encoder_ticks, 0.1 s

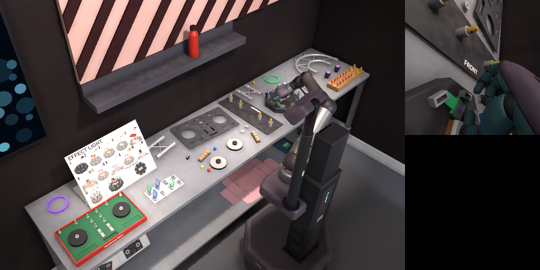R joints 79 60 57 56 -1 75 -126, 521 -415 83, 46 -14 -88, 30 95 0, 16, tips 17 25 106, 17 69 108, 6 44 75, -10 40 66, -21 39 60. Torso joints 443. Base. Camera -700 1268 1588, 57 -48 -67, -65 -76 -1
2944,2732,2692,2680,2033,2901,611,16,17,25,106,17,69,108,6,44,75,-10,40,66,-21,39,60,443,0,0,2048

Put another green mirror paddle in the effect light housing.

2942,2738,2692,2674,2032,2907,603,16,17,25,106,17,69,108,7,44,75,-10,40,66,-21,39,59,443,0,0,2048
